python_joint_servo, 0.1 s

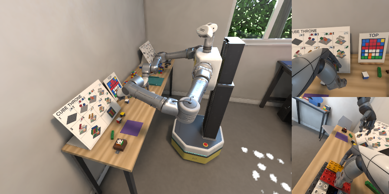R joints 78 21 -71 104 76 -55 21, 504 207 60, -15 4 -99, 18 98 1, 14, tips 16 30 122, 18 70 124, 7 49 68, -11 46 60. L joints 18 85 -7 99 -93 55 -135, 600 431 163, 16 -47 -87, -94 -34 1, 25, tips 14 -22 134, 16 -79 136, 7 -47 80, -11 -43 71. Torso joints 547. Base. Camera 167 1149 711, 29 -77 -56, -95 -30 -7
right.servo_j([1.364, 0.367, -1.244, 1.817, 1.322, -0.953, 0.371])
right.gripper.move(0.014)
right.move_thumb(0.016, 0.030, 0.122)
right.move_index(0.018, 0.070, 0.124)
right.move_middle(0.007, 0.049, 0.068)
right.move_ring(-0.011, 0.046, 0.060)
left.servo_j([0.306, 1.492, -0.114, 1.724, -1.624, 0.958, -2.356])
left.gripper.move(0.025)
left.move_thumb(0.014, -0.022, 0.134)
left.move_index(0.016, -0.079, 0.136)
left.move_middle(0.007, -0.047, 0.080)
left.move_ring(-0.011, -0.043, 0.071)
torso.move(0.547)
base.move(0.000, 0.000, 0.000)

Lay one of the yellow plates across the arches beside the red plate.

right.servo_j([1.359, 0.366, -1.248, 1.818, 1.316, -0.951, 0.373])
right.gripper.move(0.000)
right.move_thumb(0.017, 0.044, 0.119)
right.move_index(0.020, 0.056, 0.118)
right.move_ring(-0.011, 0.046, 0.061)
left.move_thumb(0.014, -0.021, 0.134)
left.move_middle(0.007, -0.048, 0.079)
